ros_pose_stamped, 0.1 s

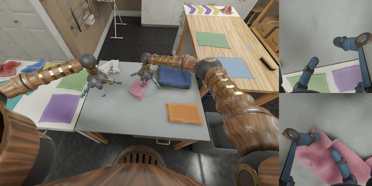R 748 12 820, 0 0 -100, -91 42 0, 42, tips 0 -29 178, 146 0 157, 0 32 178, -146 0 157. L 542 320 959, 0 0 -100, -87 -50 0, 55, tips 0 37 179, 143 0 160, 0 -38 179, -144 0 159. Base. Head 5 58. Camera 106 9 1672, 52 4 -85, 9 -100 0
right_pose: {position: {x: 0.7480, y: 0.0119, z: 0.8197}, orientation: {x: -0.538, y: 0.843, z: -0.002, w: 0.000}}
right_gripper: {position: 0.0417}
right_thumb: {thumb_x: 0.0000, thumb_y: -0.0291, thumb_z: 0.1785}
right_index: {index_x: 0.1456, index_y: -0.0001, index_z: 0.1573}
right_middle: {middle_x: 0.0003, middle_y: 0.0322, middle_z: 0.1781}
right_ring: {ring_x: -0.1462, ring_y: 0.0000, ring_z: 0.1573}
left_pose: {position: {x: 0.5422, y: 0.3197, z: 0.9589}, orientation: {x: -0.865, y: 0.502, z: 0.002, w: 0.001}}
left_gripper: {position: 0.0552}
left_thumb: {thumb_x: 0.0000, thumb_y: 0.0372, thumb_z: 0.1788}
left_index: {index_x: 0.1433, index_y: -0.0001, index_z: 0.1600}
left_middle: {middle_x: -0.0001, middle_y: -0.0375, middle_z: 0.1786}
left_ring: {ring_x: -0.1444, ring_y: 0.0000, ring_z: 0.1591}
base: {forward: 0.0000, left: 0.0000, turn_left: 0.000}
head: {pan: 0.087, tilt: 1.013}

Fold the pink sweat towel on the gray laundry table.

right_pose: {position: {x: 0.7461, y: 0.0126, z: 0.8158}, orientation: {x: -0.539, y: 0.842, z: -0.001, w: -0.001}}
right_gripper: {position: 0.0356}
right_thumb: {thumb_x: 0.0000, thumb_y: -0.0251, thumb_z: 0.1794}
right_index: {index_x: 0.1464, index_y: -0.0001, index_z: 0.1573}
right_middle: {middle_x: 0.0004, middle_y: 0.0292, middle_z: 0.1791}
right_ring: {ring_x: -0.1462, ring_y: 0.0000, ring_z: 0.1579}
left_pose: {position: {x: 0.5423, y: 0.3196, z: 0.9589}, orientation: {x: -0.865, y: 0.502, z: 0.002, w: 0.001}}
left_gripper: {position: 0.0550}
left_thumb: {thumb_x: 0.0000, thumb_y: 0.0377, thumb_z: 0.1788}
left_index: {index_x: 0.1464, index_y: -0.0001, index_z: 0.1571}
left_middle: {middle_x: -0.0001, middle_y: -0.0380, middle_z: 0.1786}
left_ring: {ring_x: -0.1463, ring_y: 0.0000, ring_z: 0.1575}
base: {forward: 0.0000, left: 0.0001, turn_left: 0.000}
head: {pan: 0.085, tilt: 1.013}
